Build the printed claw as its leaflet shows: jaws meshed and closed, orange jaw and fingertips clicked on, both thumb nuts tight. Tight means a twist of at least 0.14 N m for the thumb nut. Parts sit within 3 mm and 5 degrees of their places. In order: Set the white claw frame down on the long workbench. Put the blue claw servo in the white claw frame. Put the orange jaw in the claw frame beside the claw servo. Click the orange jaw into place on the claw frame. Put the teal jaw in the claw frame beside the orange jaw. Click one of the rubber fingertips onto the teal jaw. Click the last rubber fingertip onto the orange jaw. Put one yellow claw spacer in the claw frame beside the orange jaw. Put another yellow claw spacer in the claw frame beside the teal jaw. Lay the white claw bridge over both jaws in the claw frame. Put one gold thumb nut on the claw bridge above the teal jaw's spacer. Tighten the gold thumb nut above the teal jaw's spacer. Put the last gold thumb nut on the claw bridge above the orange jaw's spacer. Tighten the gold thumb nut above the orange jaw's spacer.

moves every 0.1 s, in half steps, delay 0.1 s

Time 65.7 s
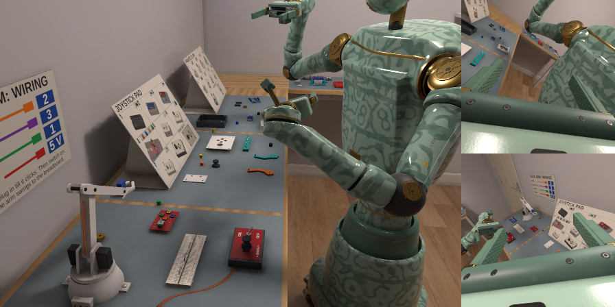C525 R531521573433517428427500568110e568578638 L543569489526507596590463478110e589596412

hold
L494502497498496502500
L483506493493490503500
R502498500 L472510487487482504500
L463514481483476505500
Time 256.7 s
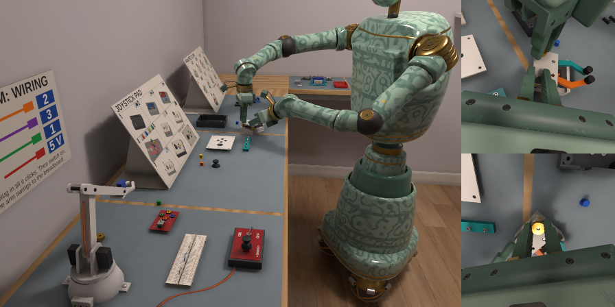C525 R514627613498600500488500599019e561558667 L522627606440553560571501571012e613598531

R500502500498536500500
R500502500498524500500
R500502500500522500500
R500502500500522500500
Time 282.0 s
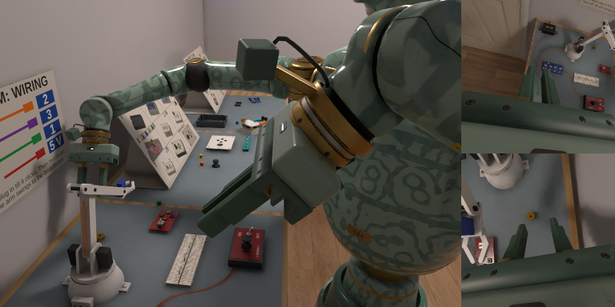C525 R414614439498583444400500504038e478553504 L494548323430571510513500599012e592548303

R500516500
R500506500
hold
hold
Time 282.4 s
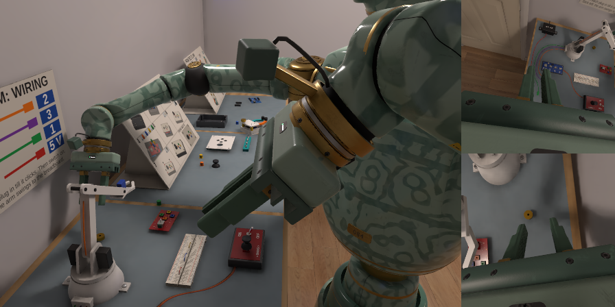C525 R414619439497583444400500504038e477555504 L494548323430571510513500599012e592548303

R509518496500494500500
R516538489500486500500
R517542483492482501500
R516540479486480499500
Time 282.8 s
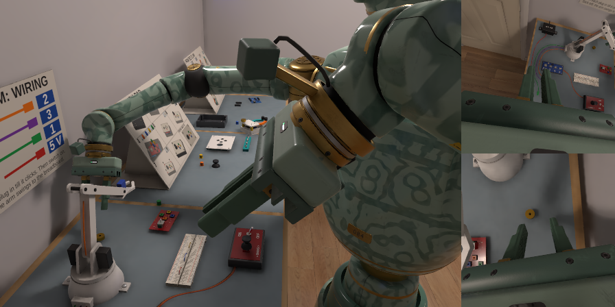C525 R415623438500583444400500499038e477557502 L494548324430571510513500599012e592548303

R515536472484480499500
R514532468484482499500
R511528472486488497500
R510522477490494498500
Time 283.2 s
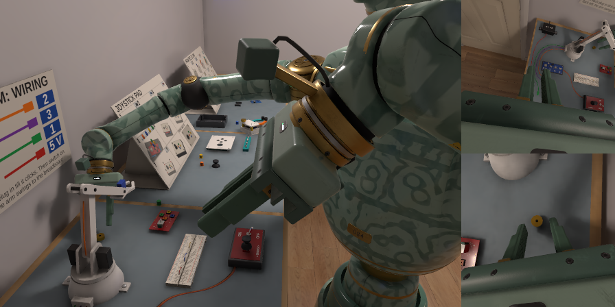C525 R419631432510575435401500485038e476565495 L494548324430571510513500599012e592548303

R507514485494498499500
R505510493496498499500
R503506496496500499500
hold
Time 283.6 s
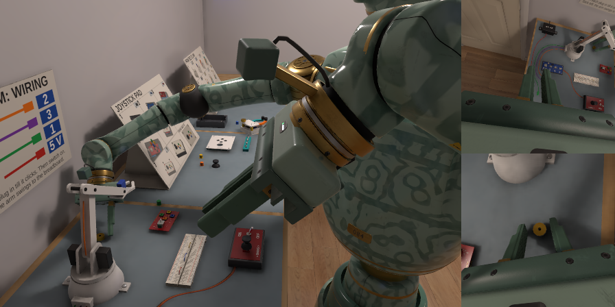C525 R420635428513571431402500481038e475569491 L494548323430571510513500599012e592548303

hold
R502498498500500500462
hold
hold
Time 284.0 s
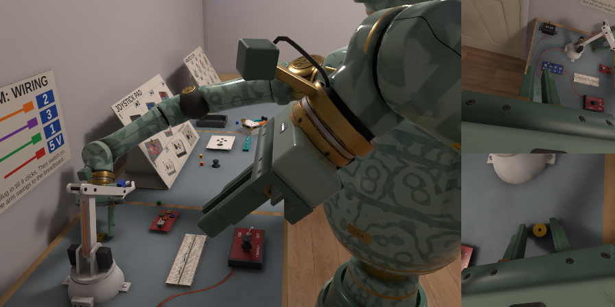C525 R420636428513571430402500482036e475569491 L494548323430571510513500599012e592548303

hold
hold
hold
R499494506502500500500
R498490512504500501500
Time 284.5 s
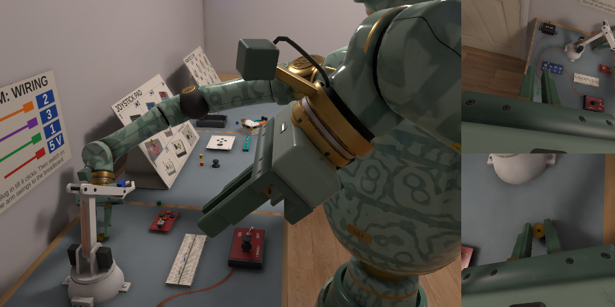C525 R420636428513571431402500482021e475569491 L494548323430571510513500599012e592548303

R495482515506502501500
R492476519508504501500
R491472527512510502500
R488468532516516503500
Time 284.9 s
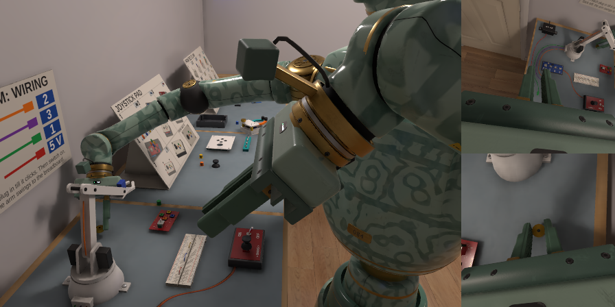C525 R419632431510575434401500484021e475566494 L494548323430571510514500599012e592548303

R486462532518520501500
R489458526516520501500
R495446515510518500500
R503436507502514500500
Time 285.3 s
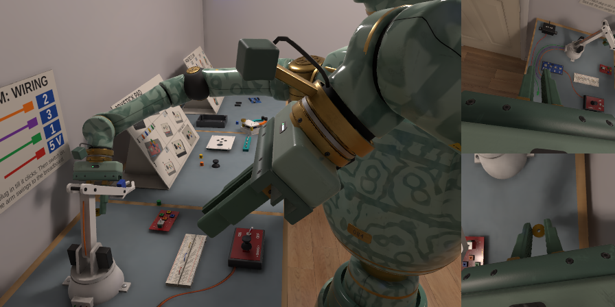C525 R416623438500583444400500499021e477558502 L494548323430571510514499599012e592548303

R507426505500508500500
R507420507
R510416512498500500500
R514416515494498499500
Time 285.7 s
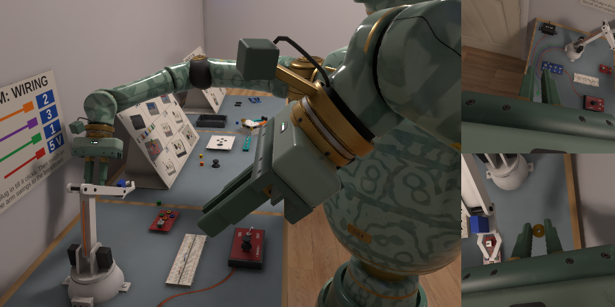C525 R417607440497583445400499505021e480552508 L494548323430571510514499599012e592548303

R518420513490498498500
R523430506488500500500
R533448488490504500500
R543468467492510499500
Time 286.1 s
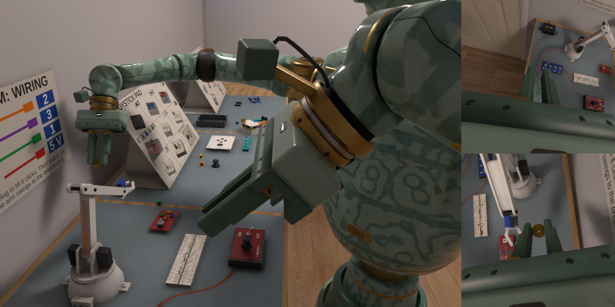C525 R422590442496579439400499505021e484548515 L494548324430571510514499599012e592548303

R557482445492514501500
R569490433492518501500
R578496429492520501500
R580500427490518500500e504496509
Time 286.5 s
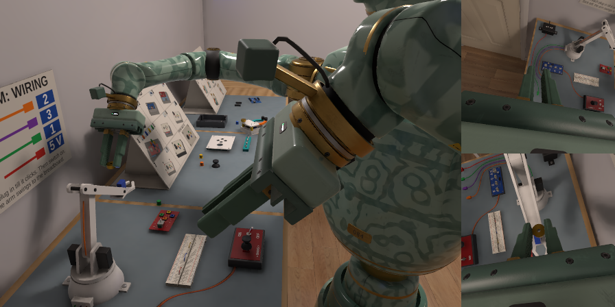C525 R435587429488576436402499518021e488548520 L494548323430571510514499599012e592548303

R576506429490518500500
R574510430492518501500
R563516442494516501500
R548518458494512501500
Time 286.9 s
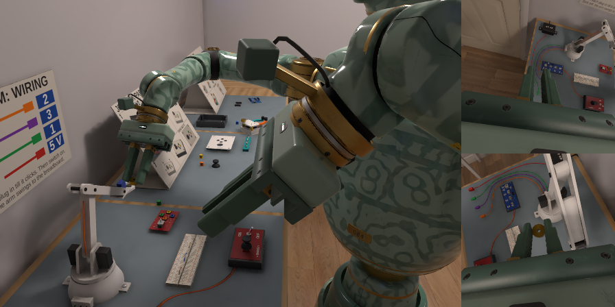C525 R451589414478572434405499531021e487548520 L494548323430571510513500599012e592548303

R526512478496506499500
R509504494
hold
hold
B500500499
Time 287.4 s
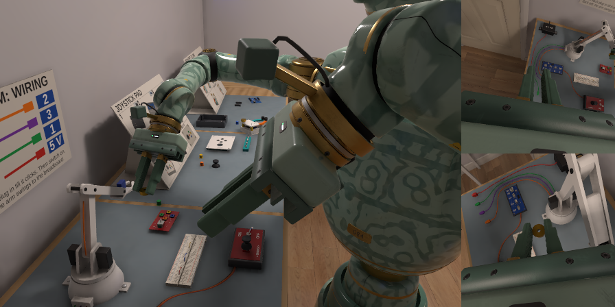C525 R456592410475571434406500535021e485549518 L494548324430571510514500599012e592548303

R500500502500502500500 B495496492
B487489479
B479483465
B472478453
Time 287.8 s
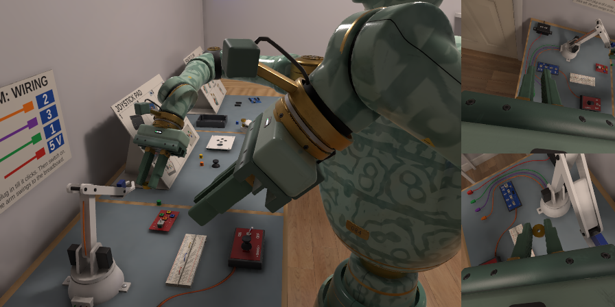C525 R456592421472571436408500540021e489549524 L491549332430571513518499598012e589548307

B469475447
B467474446
R502498498 B468475447
B473478454
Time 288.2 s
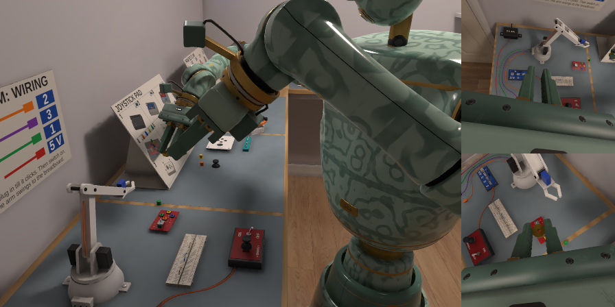C525 R460592462462571441416500554021e508549557 L480548369434571524534499594012e574548326

B480483466
B488490480
B495495490
B495492487
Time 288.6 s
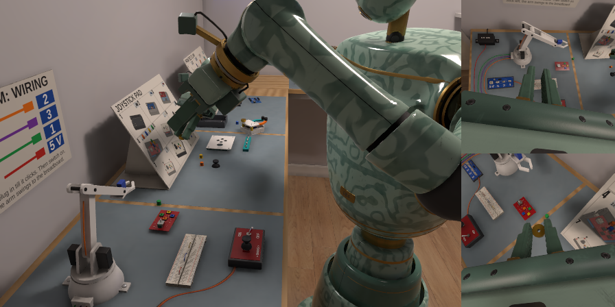C525 R466592484457571444421500562021e525549578 L477548390436571530542500591012e565548341

B490484476
B484476464
B480470454
B478468449
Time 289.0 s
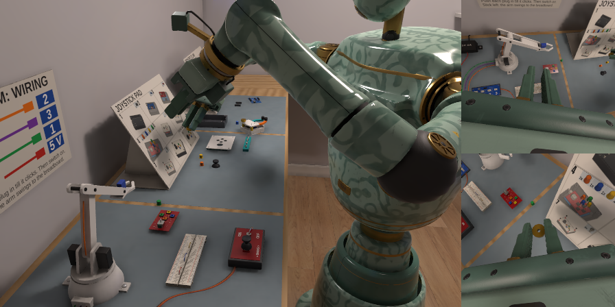C525 R470592507452571448427500568021e535549592 L473548412439571536550499587012e558548353

B477467448
B479468450
B482473457
B486479467
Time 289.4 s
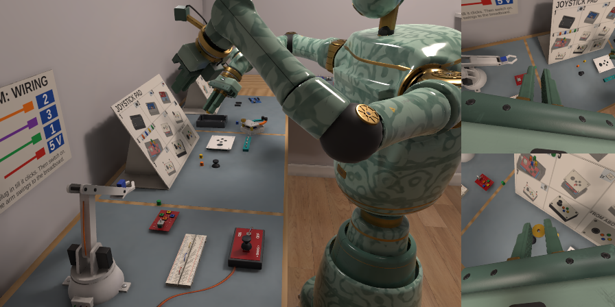C525 R482592545444571456438500579021e560549619 L471548451445571544562500578012e546548379

B492487480
B496494491
B497491488
B495482476
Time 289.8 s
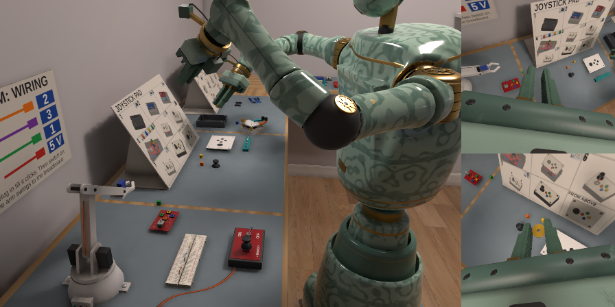C525 R488592557442571460443500582021e572549629 L472548464447571547567499575012e542548391

B492473464
B490466454
B488462447
B488461446
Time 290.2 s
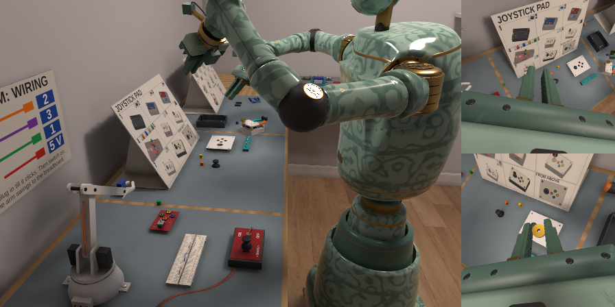C525 R500592587438571467453500588021e589549645 L472548496454571554575499566012e534548412

B489463450
B490468456
B493476468
B496486481
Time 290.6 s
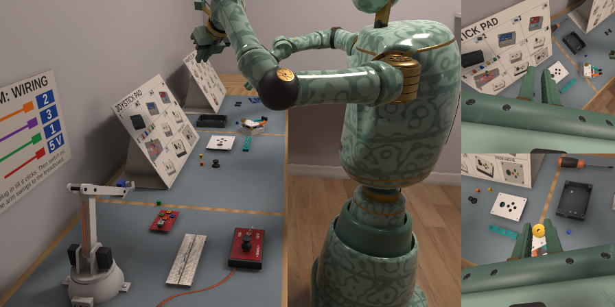C525 R519592619433571476466500594021e617549665 L478548534462571559584500554012e526548442

B498493490
B500488485
B501477470
B500466456
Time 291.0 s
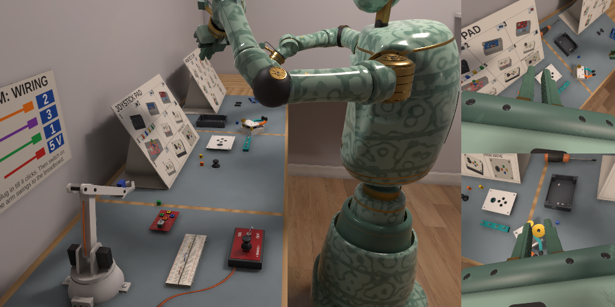C525 R525591628433571480472499596021e626549671 L480548545465570562587499550012e525548453

B499459447
B499455442
B499457443
B500462449
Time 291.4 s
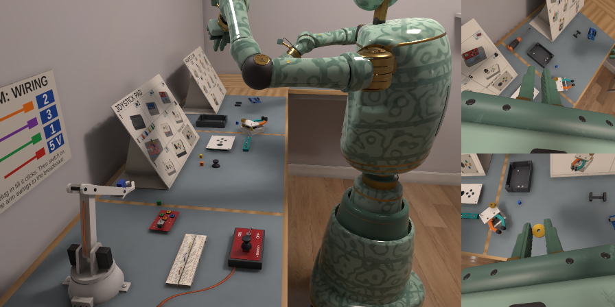C525 R545592660430571490485500599021e653549687 L489548583474571566593500537012e519548488

B500471462
B500482478
hold
hold
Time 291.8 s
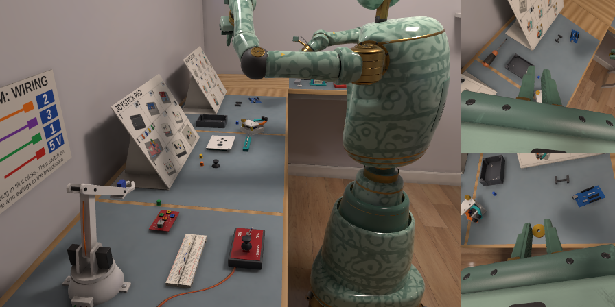C525 R566592682429571498497501600021e675549696 L501548614482571568597500526012e519548514

hold
hold
hold
hold
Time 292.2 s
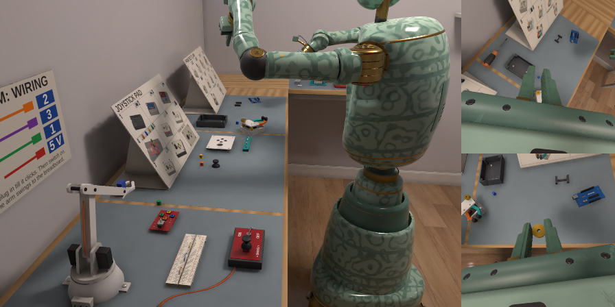C525 R565592682429571498497500600021e676549696 L500548613482571568597500526012e519548514

hold
R490508478500492500500
R480516456500484500500
R467524437500476500500
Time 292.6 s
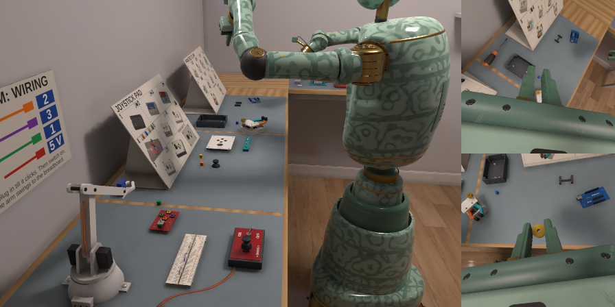C525 R563593678430571495493500600021e674549696 L500548613482571568597500526012e519548514

R459528423500470500500
R457532415500468500500
R459534413500468502500e428508503
R459534415500468502500
